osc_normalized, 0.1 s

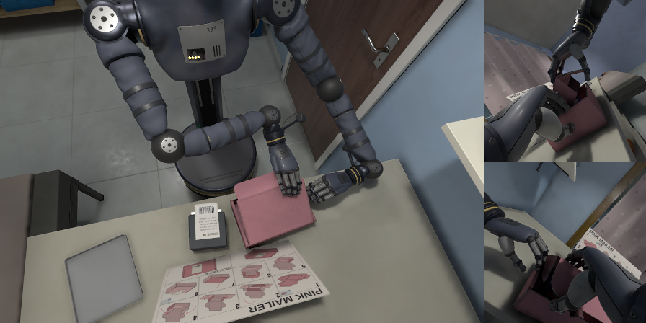R 494 177 951, 46 4 -89, 88 7 46, 82, tips 15 -2 124, 21 95 125, 3 95 125, -12 94 122, -28 95 107. L 531 251 891, 9 -73 -68, -6 68 -73, 24, tips 15 -27 124, 21 -67 125, 3 -67 125, -12 -67 121, -27 -69 109. Base. Camera 699 -70 1739, -37 14 -92, 27 96 4

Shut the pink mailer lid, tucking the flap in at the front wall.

[0.028, 0.004, -0.015, -0.006, 0.041, 0.002, -0.43, 0.002, 0.023, 0.001, 0.000, -0.009, -0.001, 0.007, -0.006, -0.001, 0.000, 0.007, 0.000, 0.000, 0.000, 0.000, 0.000, 0.000, 0.000, 0.000, 0.000, 0.000, 0.81, 0.000, 0.000, 0.000, 0.000, 0.000, 0.000, 0.000, 0.000, 0.000, 0.000, 0.000, 0.000, 0.000, 0.000, 0.000, 0.000, 0.000, 0.000]
